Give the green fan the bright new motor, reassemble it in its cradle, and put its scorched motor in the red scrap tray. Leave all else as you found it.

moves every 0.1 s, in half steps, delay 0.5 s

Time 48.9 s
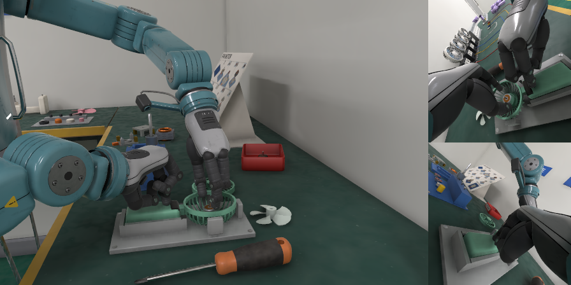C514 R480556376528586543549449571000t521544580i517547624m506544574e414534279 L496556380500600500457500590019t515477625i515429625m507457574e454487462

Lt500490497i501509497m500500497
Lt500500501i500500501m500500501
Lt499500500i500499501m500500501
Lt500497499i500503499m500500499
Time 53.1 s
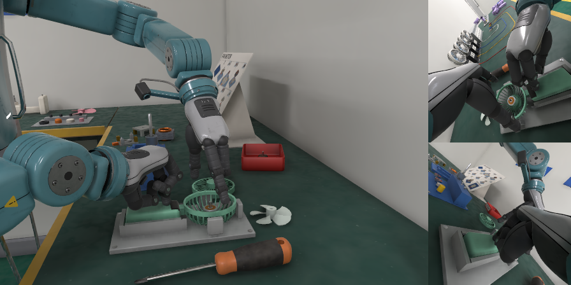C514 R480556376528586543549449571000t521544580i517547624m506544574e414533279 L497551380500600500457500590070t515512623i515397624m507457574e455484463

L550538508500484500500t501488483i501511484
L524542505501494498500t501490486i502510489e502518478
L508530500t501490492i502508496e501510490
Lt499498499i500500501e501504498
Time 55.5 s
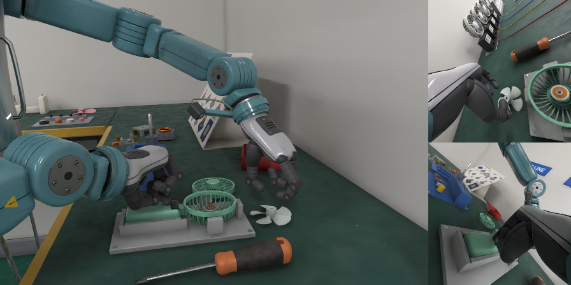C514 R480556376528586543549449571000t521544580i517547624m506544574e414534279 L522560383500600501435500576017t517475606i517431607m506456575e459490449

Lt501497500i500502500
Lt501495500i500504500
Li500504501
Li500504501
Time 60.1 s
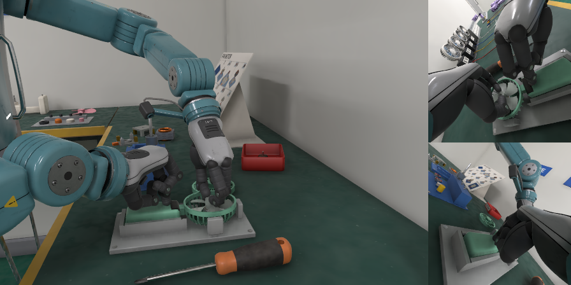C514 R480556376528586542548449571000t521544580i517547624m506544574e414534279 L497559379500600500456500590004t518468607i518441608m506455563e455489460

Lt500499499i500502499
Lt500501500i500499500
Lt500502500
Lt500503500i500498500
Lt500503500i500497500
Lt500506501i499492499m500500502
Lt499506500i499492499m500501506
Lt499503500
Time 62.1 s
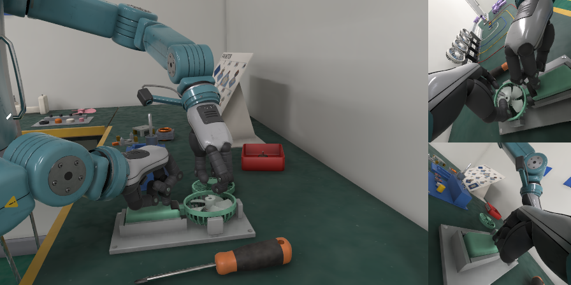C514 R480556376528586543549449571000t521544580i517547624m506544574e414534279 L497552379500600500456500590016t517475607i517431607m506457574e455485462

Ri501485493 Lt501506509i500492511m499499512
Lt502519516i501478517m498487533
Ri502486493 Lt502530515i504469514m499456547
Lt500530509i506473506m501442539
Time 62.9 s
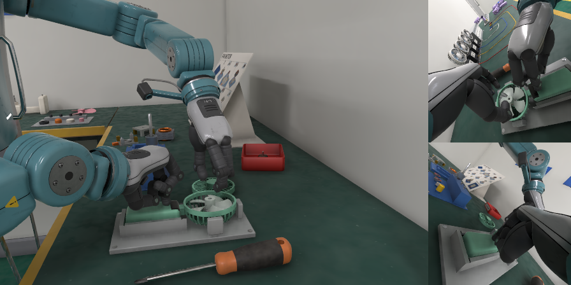C514 R480556376528586542549449571000t521544580i519547624m506544574e414534279 L497551379500600500456500590027t518481615i517422619m506456587e455485462

Ri501486494
Lt500499501i500501501m500501500
L503502513500498500500
L503500532500494500500
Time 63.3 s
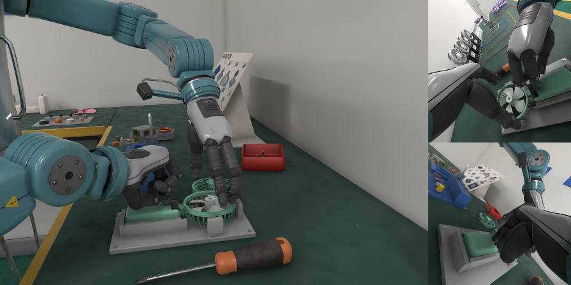C514 R480556376528586542549449571000t521544580i518547624m506544574e414534279 L497551379500600500456500590096t517511623i523396625m506398626e455485462

L503500557500488500500e480488540
Ri502487494 L504500576500482500500i500499500
L504500588500480500500
Ri502488494 L503502594499480502500
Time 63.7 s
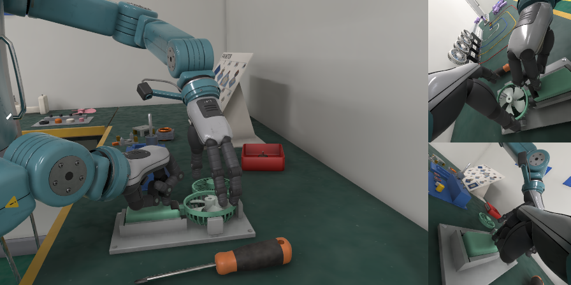C514 R480556376528586542549449571000t521544580i518547624m506544574e414534279 L497551379500600500456500590096t515512623i524395625m507395625e455484463

L503502592499480502500
L503506584500480500500
L503518557502486501500
Ri502489495 L503530526
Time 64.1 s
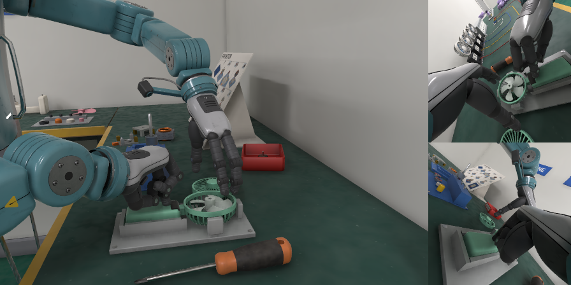C514 R480556376528586542549449571000t521544580i518547624m506544574e414533279 L498551390500600500449500586096t515511623i524395624m507395626e451483471

Ri502488494 L502526507
Ri503488494
Ri502487494
Ri502485493
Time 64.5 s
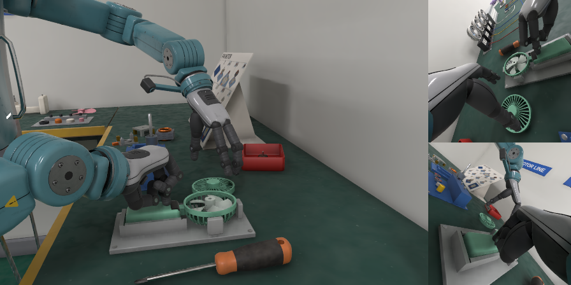C514 R480556376528586542549449571000t521544580i517547624m506544574e414533279 L498551409500600499437501578096t515511623i524395624m507395626e441482483

L504502499
Ri504485493 L504512499
R502540494i504485493 L502522499e504504495
L501530498
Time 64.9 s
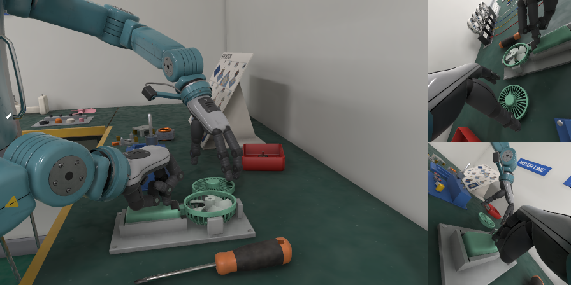C514 R480556376528586543549449571000t521544580i517547624m506544574e414533279 L498555413500600500435500576096t515511623i524395624m507395626e439484484

L502532501
Ri503487494 L502534501
L504530501
L502520499
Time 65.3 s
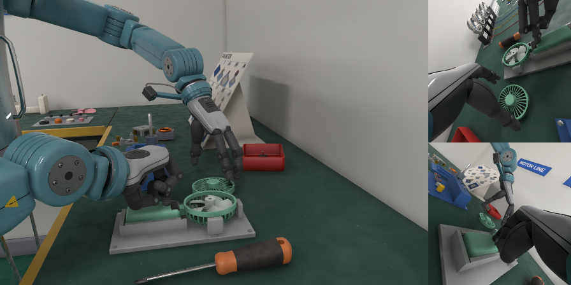C514 R480556376528586542549449571000t521544580i517547624m506544574e414533279 L498556413500600500435500576096t515511623i524395624m507395626e439484483

Ri503488494
hold
Lt500496501i500502501m500501500
Lt500490501i500507501m500507500
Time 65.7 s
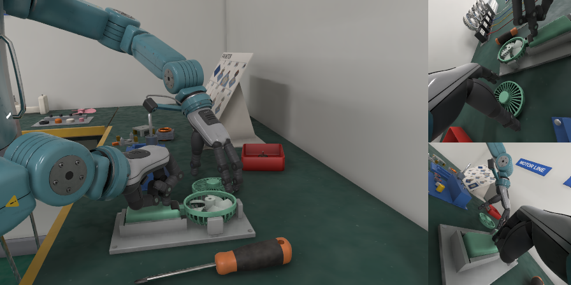C514 R480556376528586542549449571000t521544580i517546624m506544574e414533279 L498562413500600500435500576096t515511623i524395624m507395626e440486482

Lt500486501i500511501m500511500
Lt500488500i500512500m500511500
Lt500490500i500510500m500512500
Lt500486501i500504501m500506500
Lt501464498i499513502m500515499
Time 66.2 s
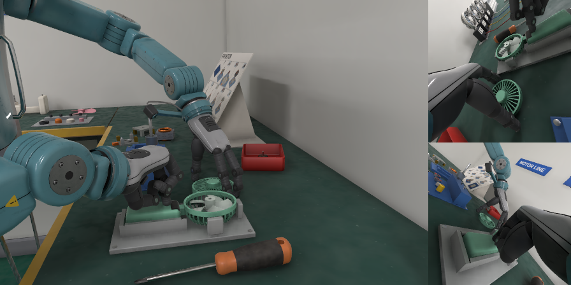C514 R480556376528586542549449571000t521544580i517546624m506544574e414533279 L498564412500600500435500576096t515510624i524395625m507395626e440488481

Lt503444490i498524501m499524497
Lt504445489i498527500m499527496
Lt504445487i498529499m500529495
hold
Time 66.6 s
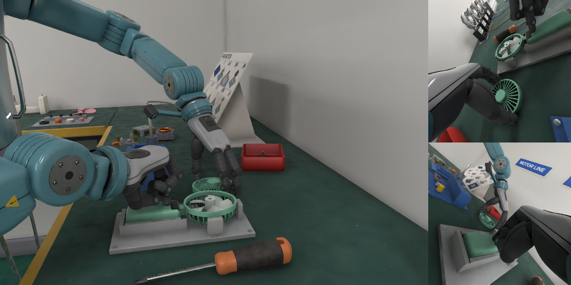C514 R480556376528586542549449571000t521544580i517546624m506544574e414533279 L498564412500600500435500576080t515501624i524406625m507405625e440488481

Lt504446487
hold
L502500501
L502486501
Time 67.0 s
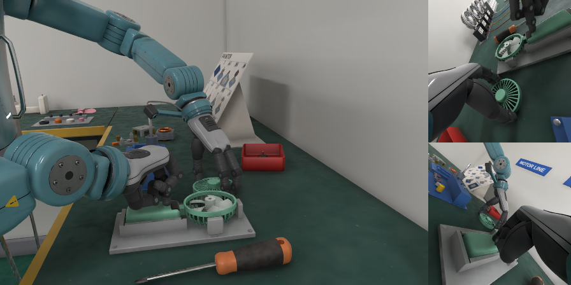C514 R480556376528586542549449571000t521544580i517546624m506544574e414533279 L498564412500600500435500576077t515497625i524405626m506404625e440488481

L504466499
L503450497
L500442492
L502452465500508500500
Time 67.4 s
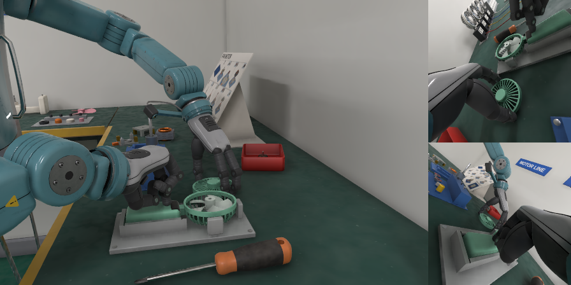C514 R480556376528586542549449571000t521544580i517546624m506544574e414533279 L497564413500600500435500576077t515497625i525405626m507404625e440488481

L501470432500516500500e536486469
L500488411499522502500e547496451
L499498406499522502500e547504443
L499502408498520499500e545508438
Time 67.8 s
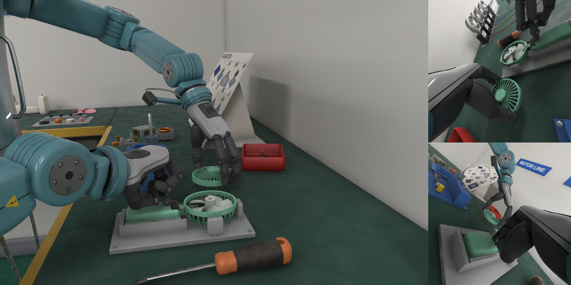C514 R480556376528586542549449571000t521544580i517546624m506544574e414533279 L497555412500600500435500576077t515497625i525405626m507404625e440483483

L499502415500520500500
L500504434500516500500t505446487i497529499
L500506454500510500500
L500508477
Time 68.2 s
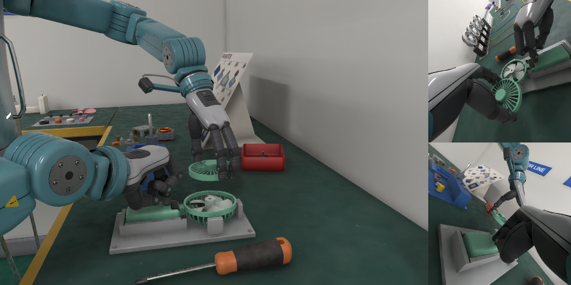C514 R480556376528586542549449571000t521544580i517546624m506544574e414533279 L497550398500600500445500583077t515497625i525405626m507404625e446482478

L502504492498502499500
hold
hold
L502508501
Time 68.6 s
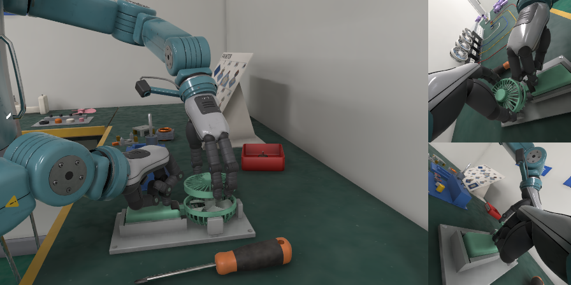C514 R480556376528586542549449571000t521544580i517546624m506544574e414533279 L496551382500600500456500590077t515497625i524405626m507404625e454483465

L503516503
L503518503
L502516501
L502520501
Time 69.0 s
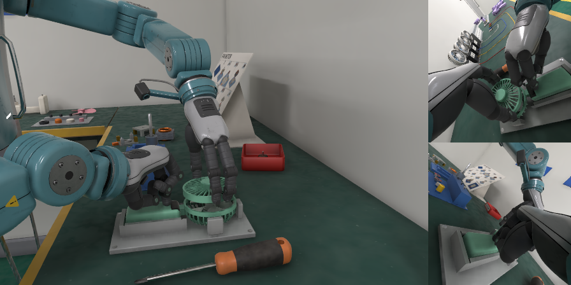C514 R480556376528586542549449571000t521544580i517546624m506544574e414533279 L496551380500600500457501590077t516497625i524405626m506404625e455484463

L501524502
L501526504
L500534506
L498542508
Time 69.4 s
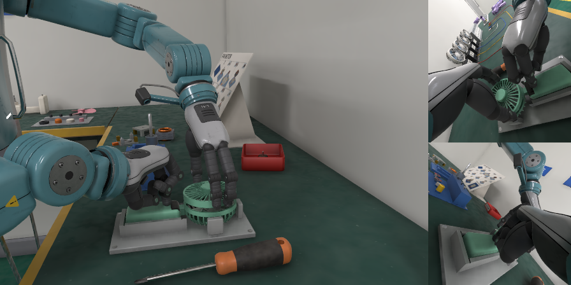C514 R480556376528586542549449571000t521544580i517546624m506544574e414533279 L496554380500600499457501590077t516497625i524405626m506404625e454486463

Ri503487494 L497548510
L497548512
hold
hold
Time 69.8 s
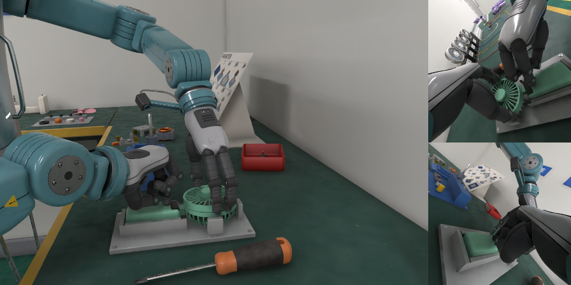C514 R480556376528586542549449571000t521544580i517547624m506544574e414533279 L496556380501600499457502590077t516497625i524406626m506405625e454487463

L497532510
L498520506
L501508504
L501498502
L502496501
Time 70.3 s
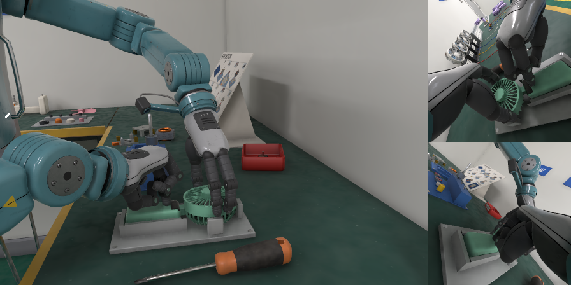C514 R480556376528586542549449571000t521544580i517547624m506544574e414533279 L496556380502600497457503590077t516498625i524406626m507406624e453488463

hold
hold
Lt501471498i499514501m500514499
Lt501500500i500500501m500501500
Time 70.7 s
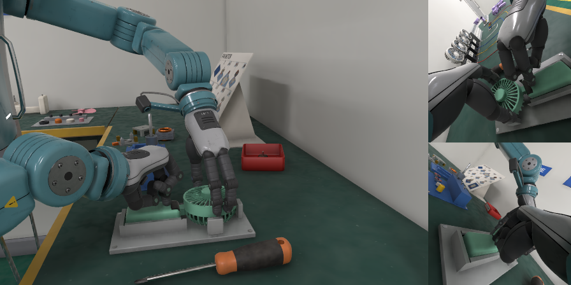C514 R480556376528586542549449571000t521544580i517547624m506544574e414533279 L496556380501600498457502590077t516498625i524406626m506405625e454488463

Lt500501500i500499500m500499500
Lt500502500i500499500m500499500
Lt500501500i500499500m500499500
Lt500502500i500498500m500498500
Lt500509499i499494499m500493500
Lt500510499i500492499m500490501
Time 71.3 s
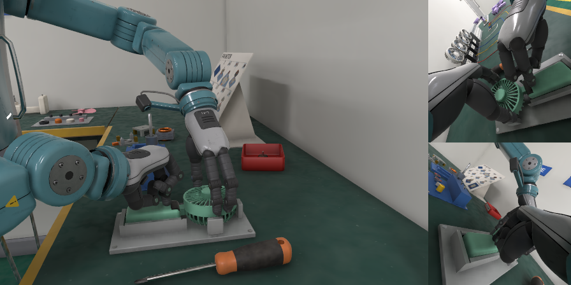C514 R480556376528586542549449571000t521544580i517546624m506544574e414533279 L496556380501600498457502590079t516498625i524405626m506404625e454487463

Lm500494501
Li500498499m500499500
hold
hold
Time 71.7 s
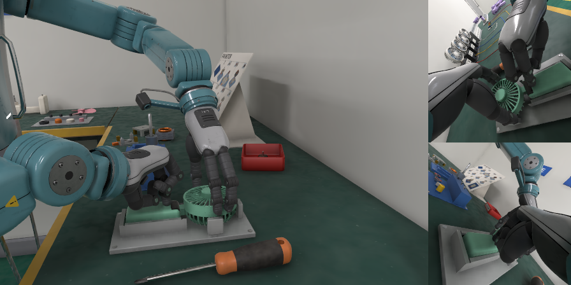C514 R480556376528586542549449571000t521544580i517546624m506544574e414533279 L496555380500600499457501590084t516501625i524402626m506402625e454487463

R502534494 L502492501i500498499e504488501
R503522497 L502474501
R505510497 L504452501
R507498498i503487494 L501434504
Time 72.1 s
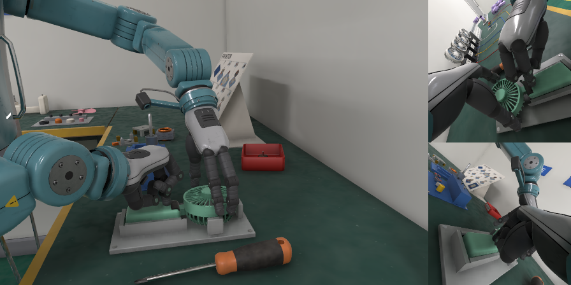C514 R480556376528586542549449571000t521544580i517546624m506544574e414533279 L496555380500600499457501590096t516511623i524396625m507394626e454487463

R504482499 L499428518502494501500
R502464501 L494432536502482501500
R502444499i499504502 L490440551499474502500
R506430493i499507504 L488448559499472502500e468464553
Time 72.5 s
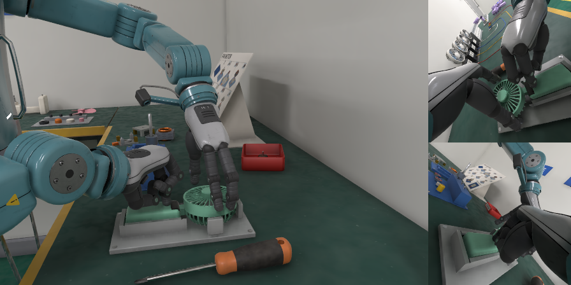C514 R480556376527587541549450572000t521544580i517546624m506544574e415534280 L496553380500600499457501590096t516511623i523400626m506395625e454485463

R516424480498500501500i498508504e535492495 L491458556499474502500
R527430462495500503500i499506502 L492470543502480501500
R532438451495500505500 L494482527502488501500
R536444448495500505500i500503501 L499492512
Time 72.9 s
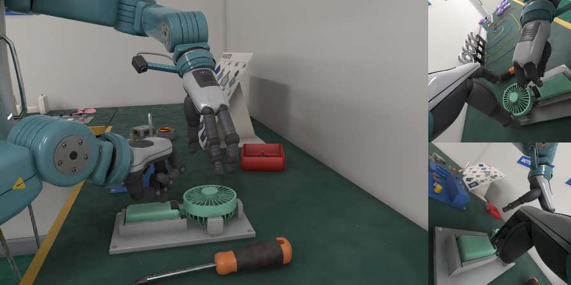C514 R481552376526588539550453573000t521544580i519537620m506544574e416534281 L496538384500600500452500588096t516511623i523400626m506395625e453477469

R534452452495500505500
R527462462495500503500
R517474476
hold
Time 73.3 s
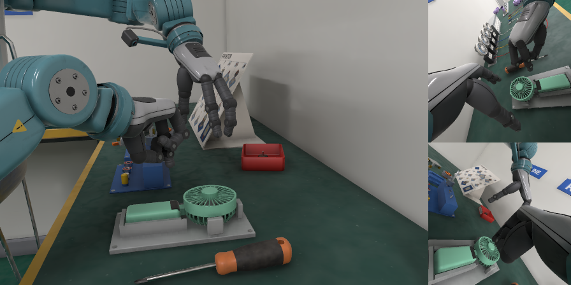C514 R484537371526589538550455574000t521544580i518545624m506544574e424532279 L494529395500600500437500577096t516511623i523400626m506395625e447471479

hold
hold
hold
hold
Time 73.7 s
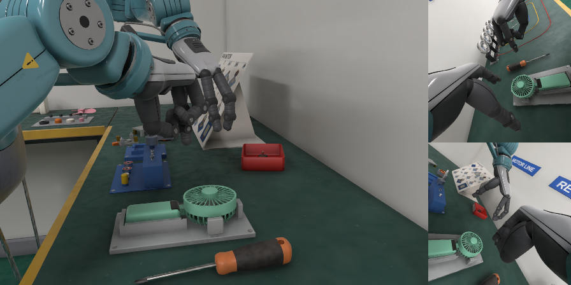C514 R491526361523591534551459575000t521544580i518548625m506544574e434524271 L494528397500600500435499576096t516511623i523400626m506395625e446470480

R500502500 L498500499
hold
R500502500
hold
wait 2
